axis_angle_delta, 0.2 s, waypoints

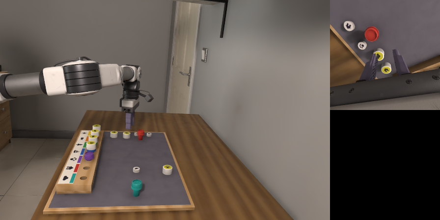R 784 127 84, 1 1 -100, -53 -84 -1, 35. Base. Camera 478 -851 459, 41 87 -28, 91 -41 9

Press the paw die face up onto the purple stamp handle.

position: 3.3 3.1 -0.3; rotation: 0.00 0.00 -1.00 5.5
base: 0.0 0.0 0.0
